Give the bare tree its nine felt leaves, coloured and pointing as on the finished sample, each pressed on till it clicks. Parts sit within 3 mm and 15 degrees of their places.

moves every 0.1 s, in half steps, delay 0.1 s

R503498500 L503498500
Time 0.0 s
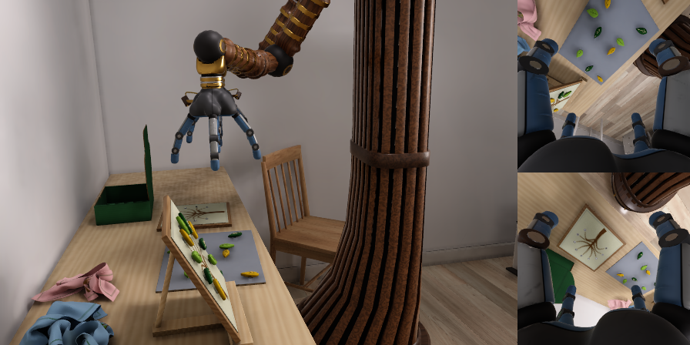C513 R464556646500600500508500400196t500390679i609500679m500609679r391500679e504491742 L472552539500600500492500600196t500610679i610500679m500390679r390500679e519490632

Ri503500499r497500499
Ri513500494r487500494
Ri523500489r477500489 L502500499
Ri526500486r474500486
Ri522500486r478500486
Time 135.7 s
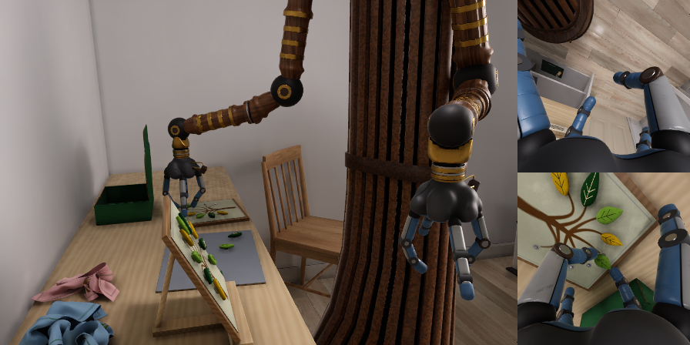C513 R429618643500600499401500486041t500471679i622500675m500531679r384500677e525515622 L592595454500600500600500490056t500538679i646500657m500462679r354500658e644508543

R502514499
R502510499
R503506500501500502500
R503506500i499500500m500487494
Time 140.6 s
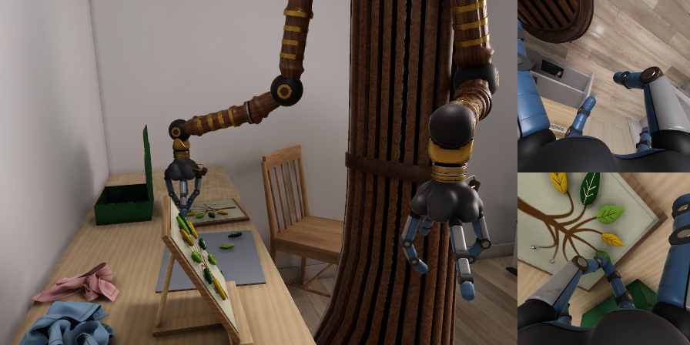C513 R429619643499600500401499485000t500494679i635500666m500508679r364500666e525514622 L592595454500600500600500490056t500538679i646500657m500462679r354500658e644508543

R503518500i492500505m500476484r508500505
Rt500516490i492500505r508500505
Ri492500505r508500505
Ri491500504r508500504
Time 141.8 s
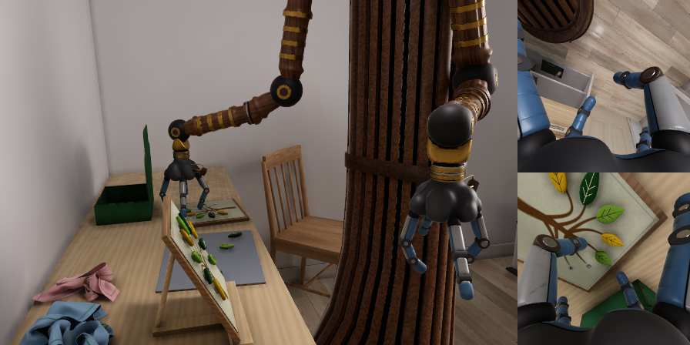C513 R429618643500600500401500485098t500441680i640500662m500558681r359500661e525515622 L592595454500600500600500490056t500538679i646500657m500462679r354500658e644509543

R511446480m500505499
R519442457502496499500i503500497
R528454425502484499500t500499500
R537472399500474500500i505500496
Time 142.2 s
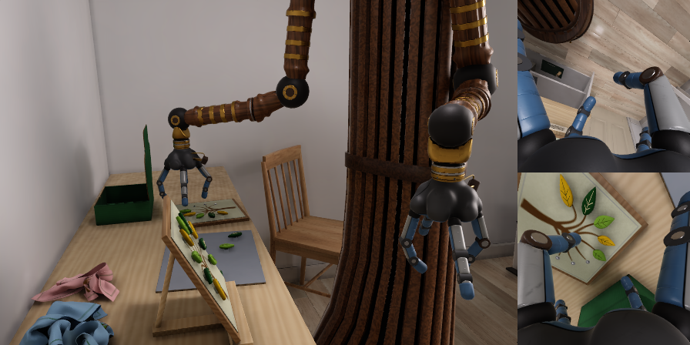C513 R431607637500600500402500482115t500433679i642500661m500568679r354500657e530515616 L592595454500600500600500490056t500538679i646500657m500462679r354500658e644508543

R543486388500466500500i505500496m500499500
R545496387500460500500i502500498
R545500387499458498500
R543500388499460498500e540494460
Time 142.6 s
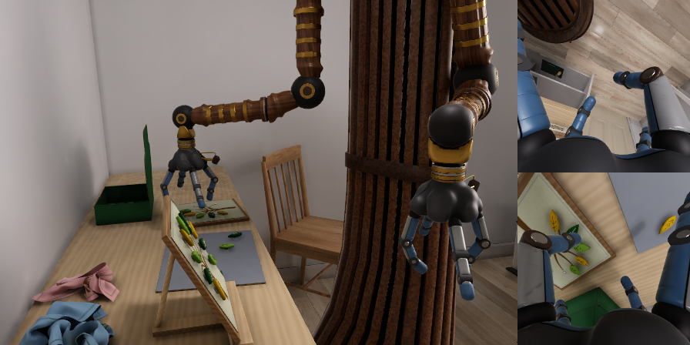C513 R440604612500600500410500456115t500433679i645500658m500567679r354500657e541515603 L592595454500600500600500490056t500538679i646500657m500462679r354500658e644508543

R542498390500460500500i502500498e539492463
R542498387500460500500i503500497e537494473
R543500388500460500500e532494482
R542502390500460500500e526496491
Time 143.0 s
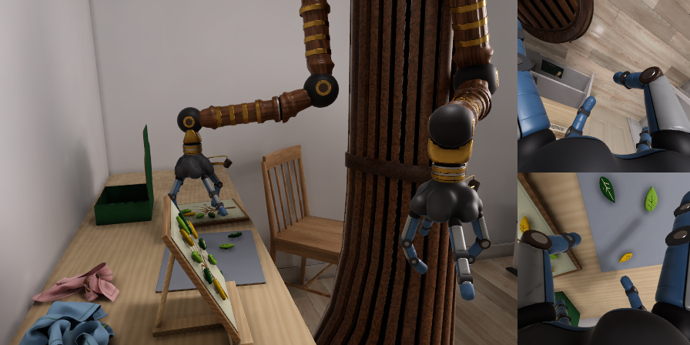C513 R450604587501600500428501430115t500433679i643500660m500567679r354500657e550514596 L592595454500600500600500490056t500538679i646500657m500462679r354500658e644508543

R542502390497458500500i504500496e519496497
R543504391497458500500e511498501
R543508391497460500500e501500504
R540510391497460500500e489504509
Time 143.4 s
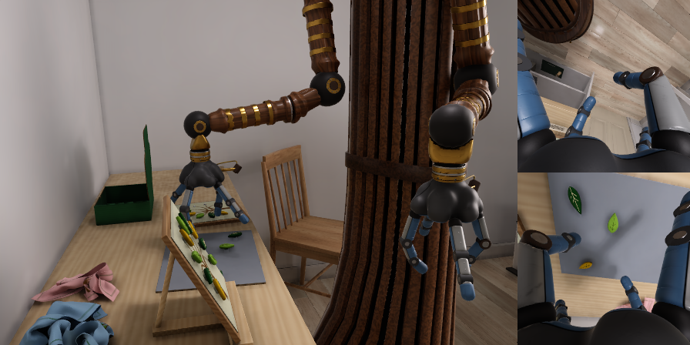C513 R459605561501600500454501411115t500433679i643500660m500567679r354500657e555513594 L592595454500600500600500490056t500538679i646500657m500462679r354500658e644508543

R540512394497462500500e476506515
R540516396497466500500e462508520
R533516407497474500500e450508522
R527514421497484500500
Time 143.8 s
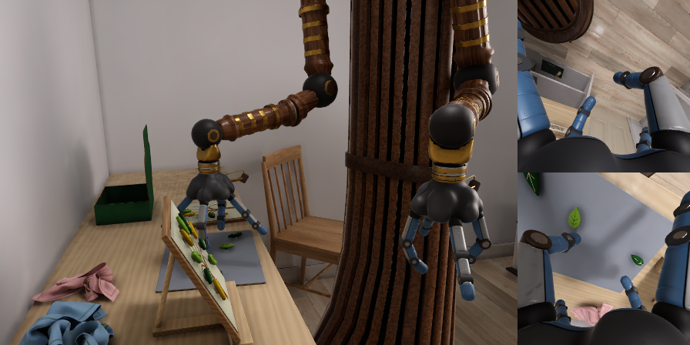C513 R468608537501600501481501402114t500433679i643500660m500567679r354500657e549514598 L592595454500600500600500490056t500538679i646500657m500462679r354500658e644508543

R521512439
R517512456e404502549
R512510468496500498500e412496536
R507504478e438494517
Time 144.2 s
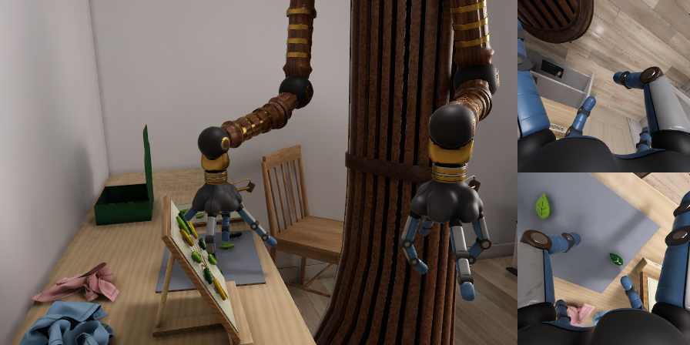C513 R473611524500600501486501401114t500433679i643500660m500567679r354500657e531515607 L592595454500600500600500490056t500538679i646500657m500462679r354500658e644509543

R502500487e468496506
hold
R500498500
hold
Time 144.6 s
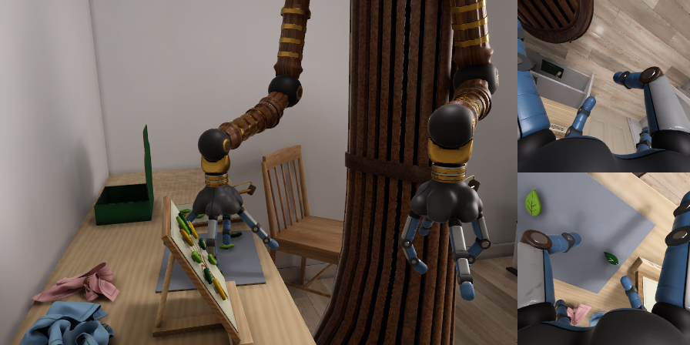C513 R474612522501600500486500401114t500433679i643500660m500567679r354500657e523514609 L592595454500600500600500490056t500538679i646500657m500462679r354500658e644508543

hold
hold
hold
hold
R500498506
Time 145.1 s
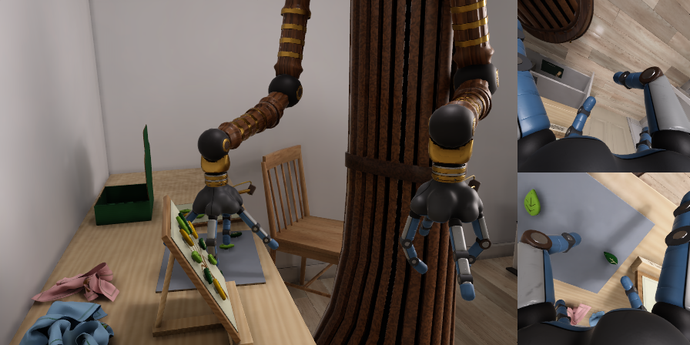C513 R473612522501600500486500401114t500433679i643500660m500567679r354500657e523514609 L592595454500600500600500490056t500538679i646500657m500462679r354500658e644508543

hold
hold
hold
R501510502501500502500
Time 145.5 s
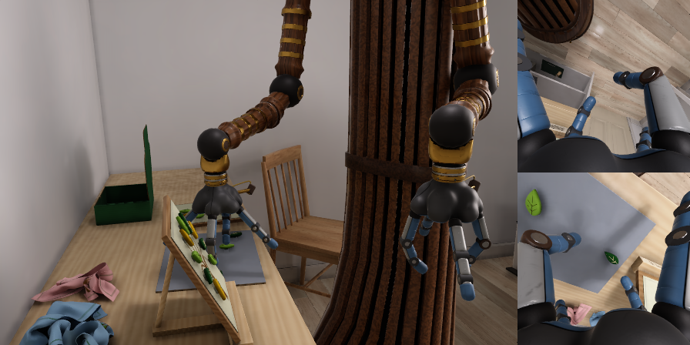C513 R473612522501600500486500401114t500433679i643500660m500567679r354500657e524514609 L592595454500600500600500490056t500538679i646500657m500462679r354500658e644508543

R498520501
R497526503
R498530501500498500500
R501530502
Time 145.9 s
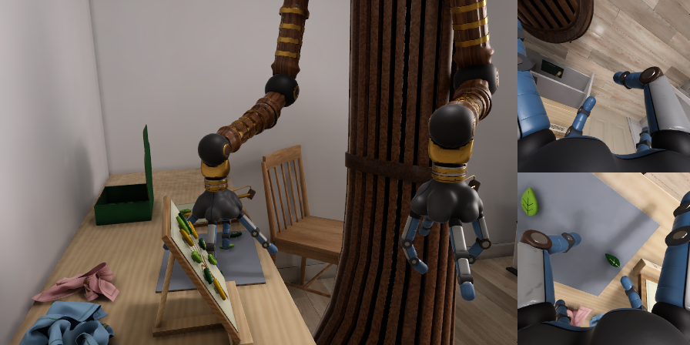C513 R473616522500600500486500401114t500433679i643500660m500567679r354500657e520514609 L592595454500600500600500490056t500538679i646500657m500462679r354500658e644508543

R501528502
R500524500
R498518501
R501512502
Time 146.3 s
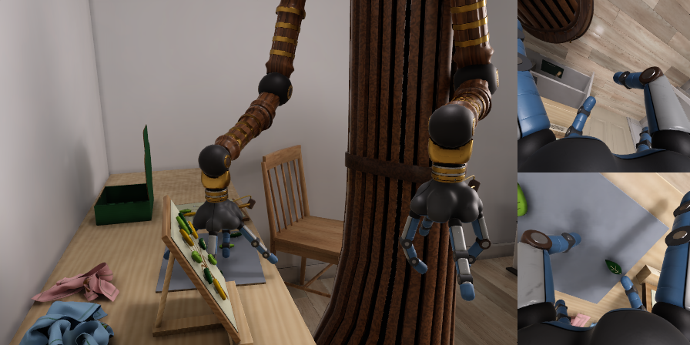C513 R473622522500600501487501401114t500433679i643500660m500567679r354500657e515513608 L592595454500600500600500490056t500538679i646500657m500462679r354500658e644508543

R500508503
hold
hold
R503500503m499500500
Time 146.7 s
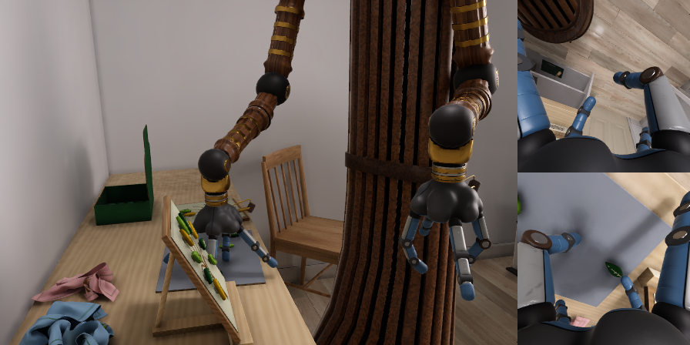C513 R473625522500600501487501401114t500433679i643500660m501567679r354500657e514512608 L592595454500600500600500490056t500538679i646500657m500462679r354500658e644508543

hold
hold
hold
R501500502t500505500i503500497m500494500
R504500502t500511500m500489500
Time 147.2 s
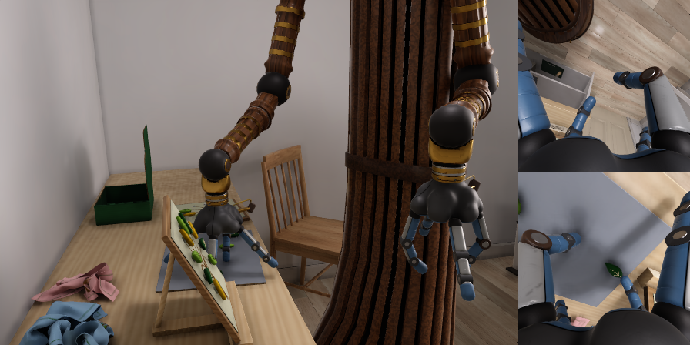C513 R473625522500600500487500401114t500433679i643500660m500567679r354500657e514513608 L592595454500600500600500490056t500538679i646500657m500462679r354500658e644508543

R504500502500500500500t500512500m500488500
Rt500512500i503500497m500488500
Rt500512500m500488500
Rt500512500m500488500
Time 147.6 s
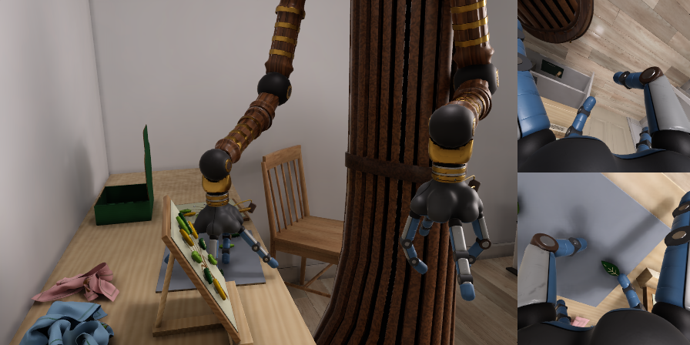C513 R473625521500600500487500401088t500447679i642500661m500555679r354500657e514513608 L592595454500600500600500490056t500538679i646500657m500462679r354500658e644508543

Rt500511500m500488500
Rt500505500m500490500
Rt500503500m500495500
Rm500499500
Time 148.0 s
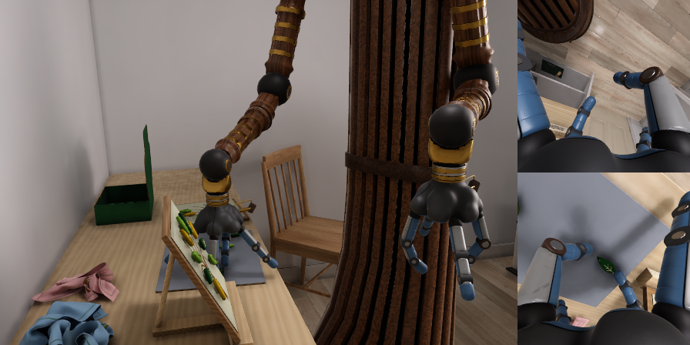C513 R473625521500600500487500401064t500459679i642500661m500542679r354500657e514513608 L592595454500600500600500490056t500538679i646500657m500462679r354500658e644508543

Rt500505499i503500498m500495498r502500502
Rt500507498i499500501m500490497r506500505
R499498498t500508497i494500505m500489496r508500507
R499496493t500497501i503500497m500502502r498500498
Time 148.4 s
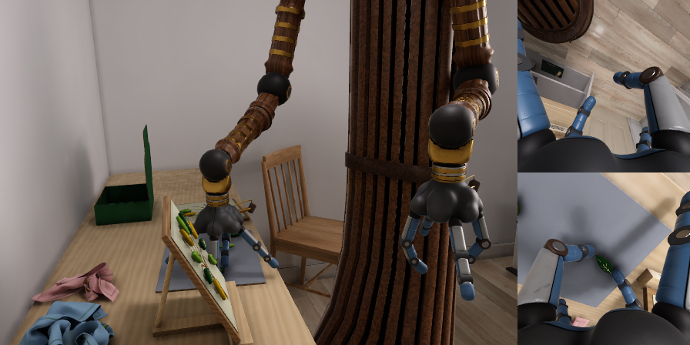C513 R473625522500600500487500401052t500465677i643500661m500536677r357500660e514513608 L592595454500600500600500490056t500538679i646500657m500462679r354500658e644508543

R498496491m500506503
R498498491i505500496
R500498494i505500496
Ri504500496
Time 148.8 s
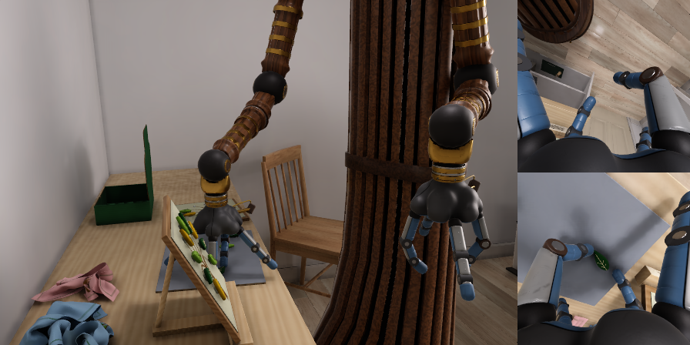C513 R473625519500600500487500401059t500461679i643500660m500539679r357500660e511512606 L592595454500600500600500490056t500538679i646500657m500462679r354500658e644508543

Ri502500498
Ri502500498
Ri504500496
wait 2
R501498507
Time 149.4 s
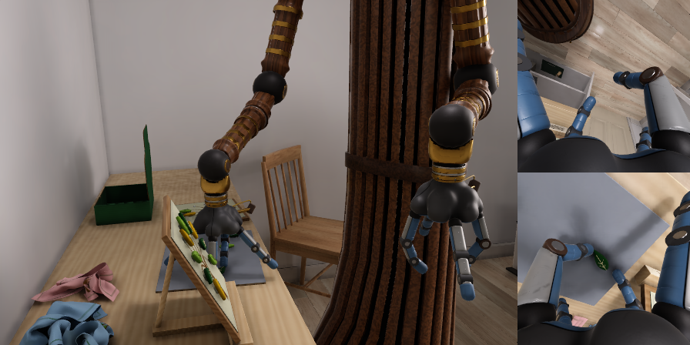C513 R473625519500600500487500401060t500460679i643500660m500540679r357500660e511512606 L592595454500600500600500490056t500538679i646500657m500462679r354500658e644508543

R501498513
R502500511498510501500
R501500507498520501500
R500498506500526500500
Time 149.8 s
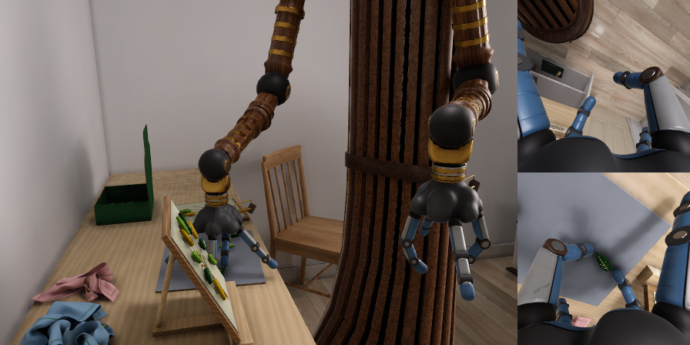C513 R473625521500600500481500402060t500460679i643500660m500540679r357500660e514512607 L592595454500600500600500490056t500538679i646500657m500462679r354500658e644508543

R503498503500528500500
R503500500500526500500
R501500502500522500500
R500498503
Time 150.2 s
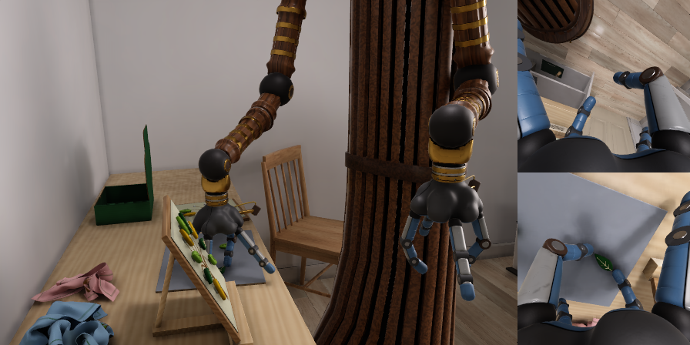C513 R473625521500600500462500408060t500460679i643500660m500540679r357500660e516513607 L592595454500600500600500490056t500538679i646500657m500462679r354500658e644508543

hold
R500498503500500500500
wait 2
Rt500503500i503500498m500497500
Rt500505500m500495500
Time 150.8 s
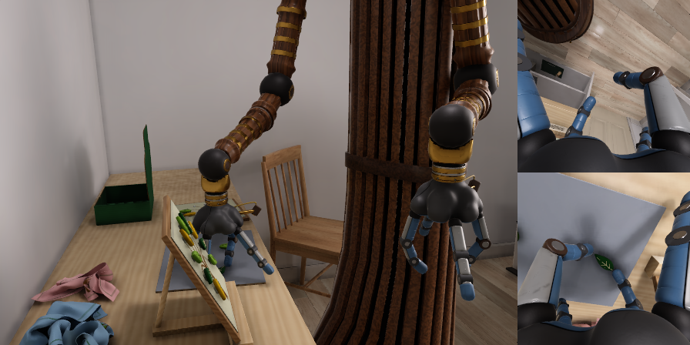C513 R473625521500600500459500409060t500461679i643500660m500540679r357500660e516513607 L592595454500600500600500490056t500538679i646500657m500462679r354500658e644508543

Rt500505500m500495500
Rt500505500m500495500
Rt500505500m500495500
Rt500501499m500498499
Rt500503498i498500502m500494497r499500499
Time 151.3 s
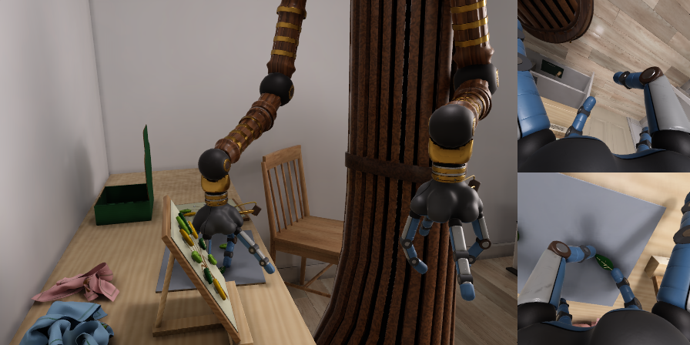C513 R473624521500600500459500409049t500466679i646500658m500535680r357500660e516513607 L592595454500600500600500490056t500538679i646500657m500462679r354500658e644508543

Rt500506497i493500506m500489495r503500502
Rt500508497i492500506m500488495r507500506
Ri492500506r508500506
Rt500508497i492500506r506500505
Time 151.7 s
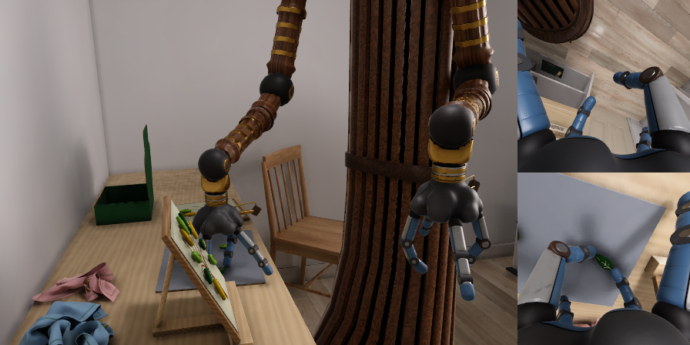C513 R473625521500600500459500409047t500467679i639500663m500533678r363500666e516513607 L592595454500600500600500490056t500538679i646500657m500462679r354500658e644508543

Ri492500505r505500504
Ri492500505r506500504
Ri492500505r504500503
Ri492500505r502500501
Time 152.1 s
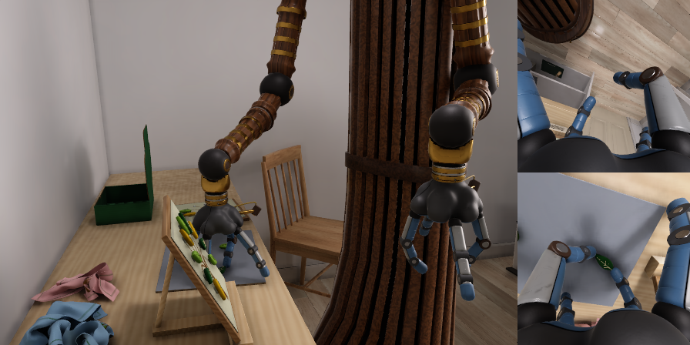C513 R473625521500600500459500409047t500467679i630500669m500533678r372500671e516513607 L592595454500600500600500490056t500538679i646500657m500462679r354500658e644508543

R500498500i492500505e510502494
Ri491500504e518504490
Ri492500504
R503500503e515502493
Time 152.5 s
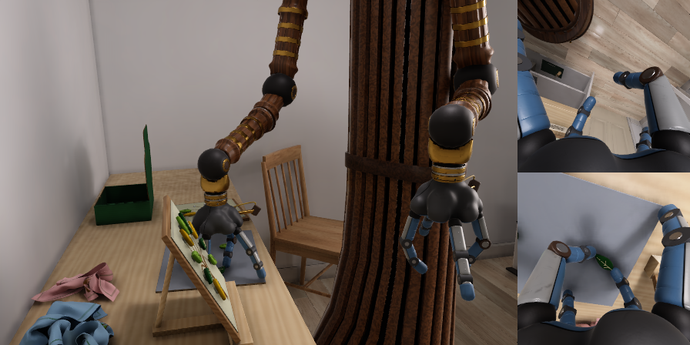C513 R472624521500600500459500409047t500467679i619500675m500533678r376500674e518513605 L592595454500600500600500490056t500538679i646500657m500462679r354500658e644509543

Re518502490
hold
Re510500494
hold
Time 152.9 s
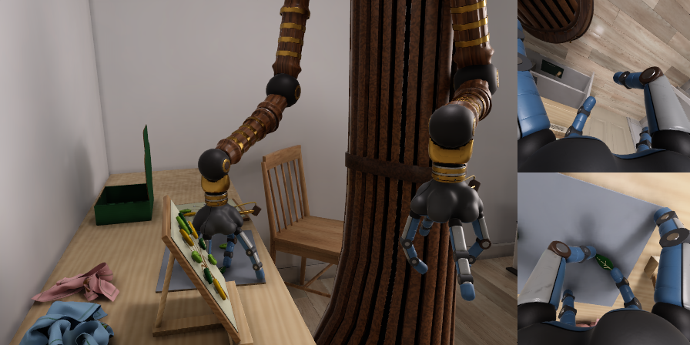C513 R472625521500600500459500409047t500467679i616500677m500533678r376500674e521514604 L592595454500600500600500490056t500538679i646500657m500462679r354500658e644509543

hold
Re509500495
hold
hold
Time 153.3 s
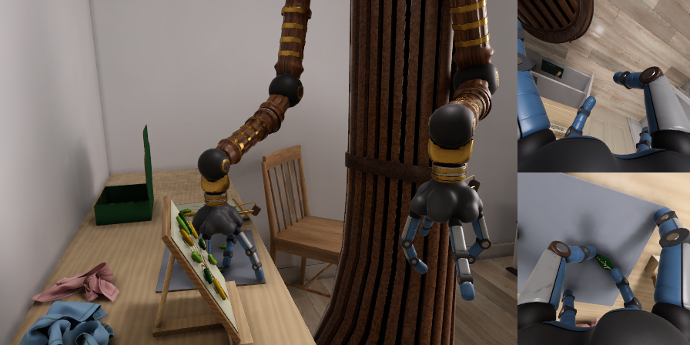C513 R473625521500600500459500409047t500467679i616500677m500533678r376500674e523514603 L592595454500600500600500490056t500538679i646500657m500462679r354500658e644508543

Re509500495
hold
hold
Re506500495
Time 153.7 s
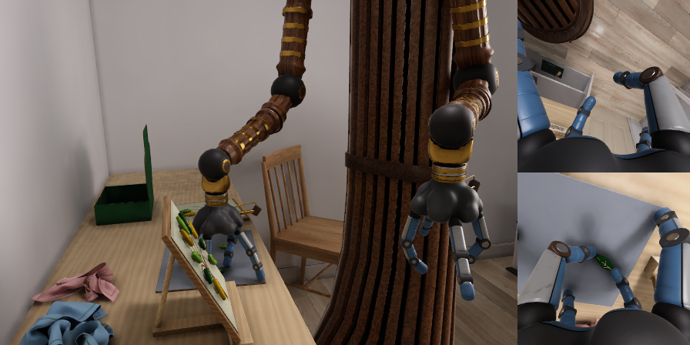C513 R473625521500600500459500409047t500467679i616500677m500533678r376500674e525514602 L592595454500600500600500490056t500538679i646500657m500462679r354500658e644508543

hold
hold
hold
Re508500493
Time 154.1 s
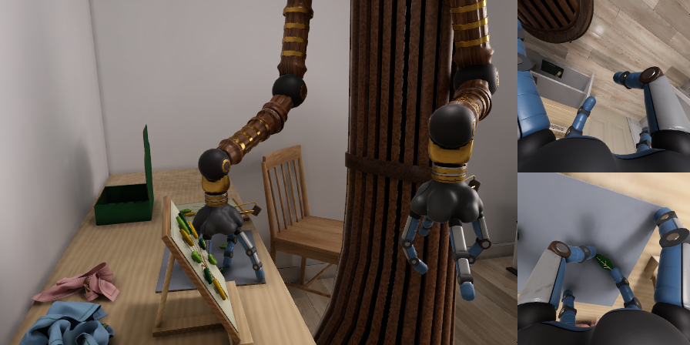C513 R473625521500600500459500409047t500467679i616500677m500533678r376500674e526514601 L592595454500600500600500490056t500538679i646500657m500462679r354500658e644508543

hold
hold
hold
Re506500495
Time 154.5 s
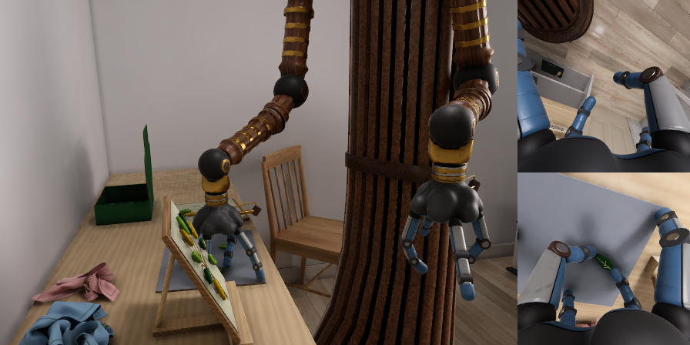C513 R473625521500600500459500409047t500467679i616500677m500533678r376500674e527514601 L592595454500600500600500490056t500538679i646500657m500462679r354500658e644509543

hold
hold
hold
Re506498495
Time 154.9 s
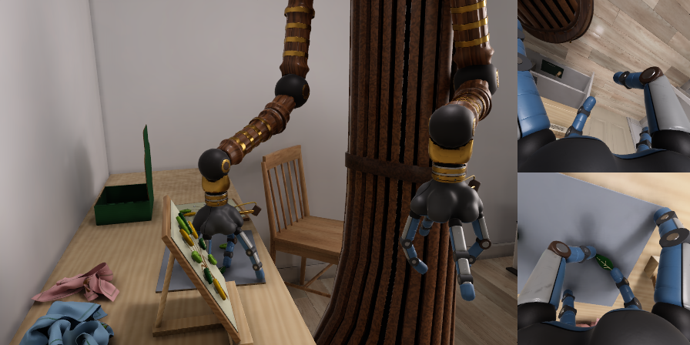C513 R473625521500600500459500409047t500467679i616500677m500533678r376500674e528514600 L592595454500600500600500490056t500538679i646500657m500462679r354500658e644509543

hold
hold
hold
Re506500495
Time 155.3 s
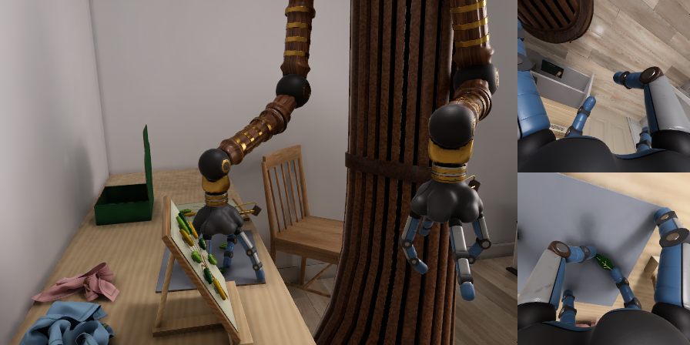C513 R473625521500600500459500409047t500467679i616500677m500533678r376500674e529514599 L592595454500600500600500490056t500538679i646500657m500462679r354500658e644508543

hold
hold
hold
Re508498493
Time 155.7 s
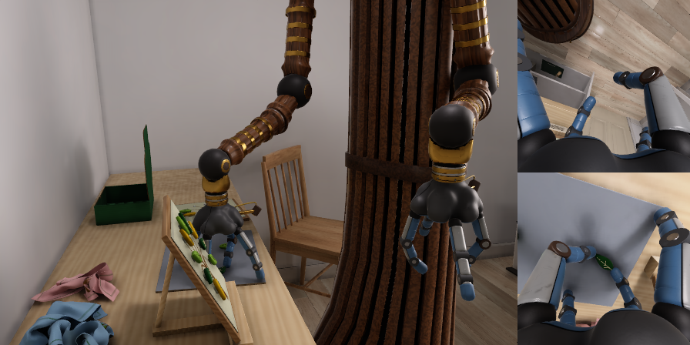C513 R473625521500600500459500409047t500467679i616500677m500533678r376500674e530514599 L592595454500600500600500490056t500538679i646500657m500462679r354500658e644509543

hold
hold
hold
Re508500493
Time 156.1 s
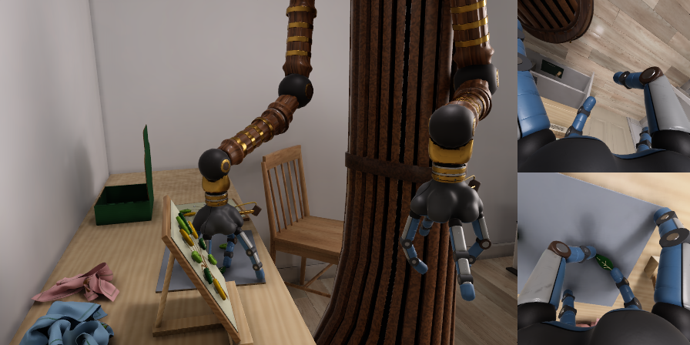C513 R473625521500600500459500409047t500467679i616500677m500533678r376500674e531514598 L592595454500600500600500490056t500538679i646500657m500462679r354500658e644508543

hold
R501498502
Re508498491
hold
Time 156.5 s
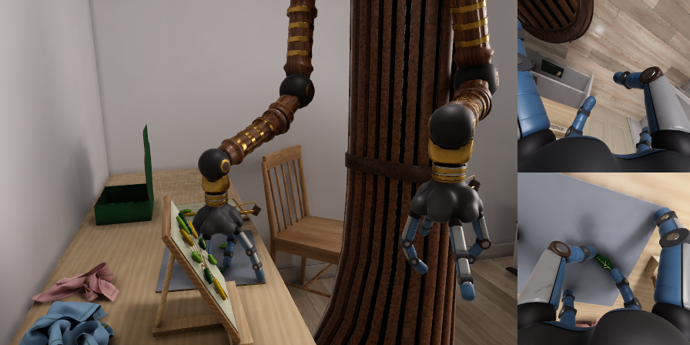C513 R472624521500600500459500409047t500467679i616500677m500533678r376500674e532514597 L592595454500600500600500490056t500538679i646500657m500462679r354500658e644509543

R503486500
R501464504
R496442517
R490426535500496500500t500509496m500490496
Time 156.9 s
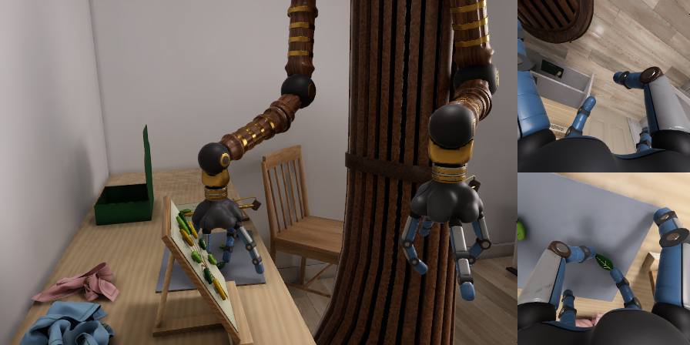C513 R473619521500600500459500409047t500467679i616500677m500533678r376500674e533514599 L592595454500600500600500490056t500538679i646500657m500462679r354500658e644508543

R480430565500480500500
R469448598500462500500
R462472618500452500500e491498593
R460488625502444499500e488494593
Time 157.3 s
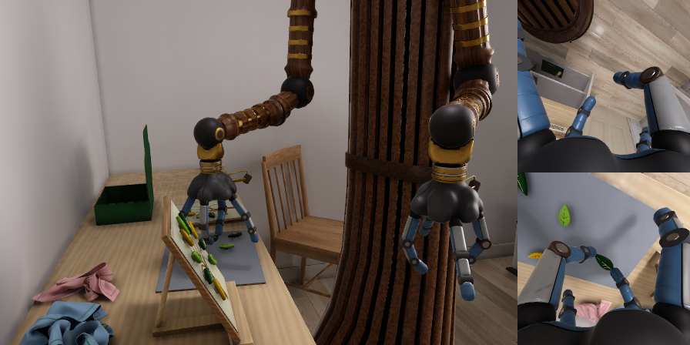C513 R467606538499600499478499402047t500467678i616500677m500533679r376500674e533516615 L592595454500600500600500490056t500538679i646500657m500462679r354500658e644508543

R458496626502440499500
R458500626500442500500
R460500625500442500500
R460500625500442500500e480476589
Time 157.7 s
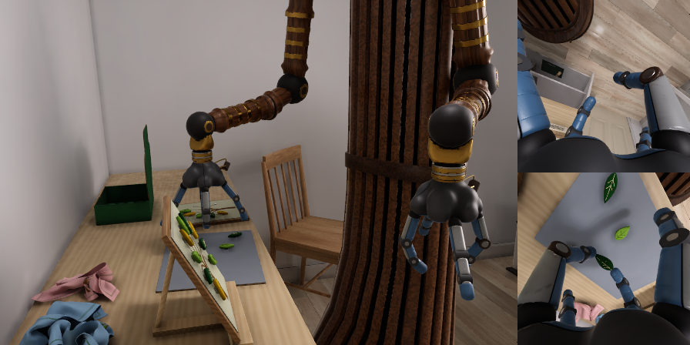C513 R458605566499600500524500403047t500467678i616500677m500533679r376500674e531513635 L592595454500600500600500490056t500538679i646500657m500462679r354500658e644509543

R460500625500442500500e472470593
R460498625500442500500e471464594
R459500623500442500500
R460502622500442500500
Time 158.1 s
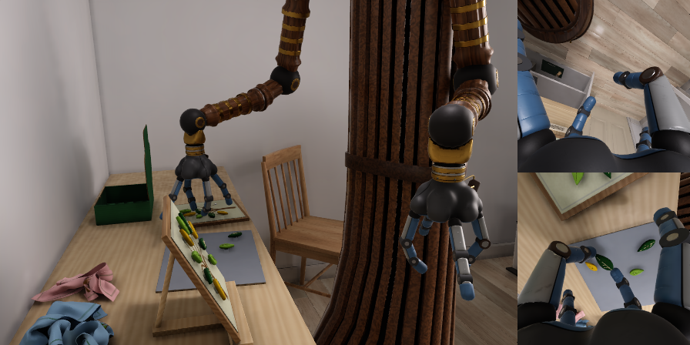C513 R449605593500600500564500424047t500467678i616500677m500533679r376500674e526507656 L592595454500600500600500490056t500538679i646500657m500462679r354500658e644509543

R462502623500442500500
R462504623500442500500
R463506622498444501500
R463506619498444501500
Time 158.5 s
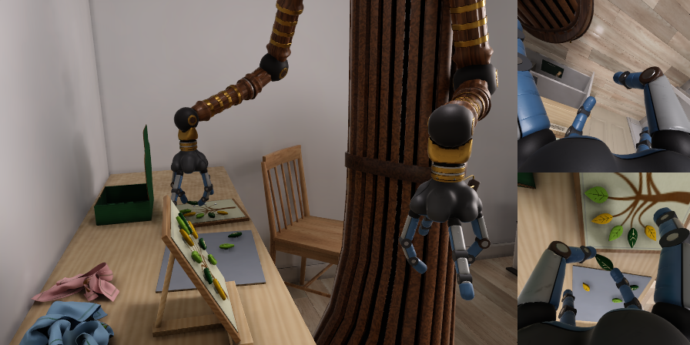C513 R439606621500600500592500460047t500467678i616500677m500533679r376500674e517495675 L592595454500600500600500490056t500538679i646500657m500462679r354500658e644509543

R465506612500454500500
R469508601500470500500
R476508582498486501500
R481504567500496503500
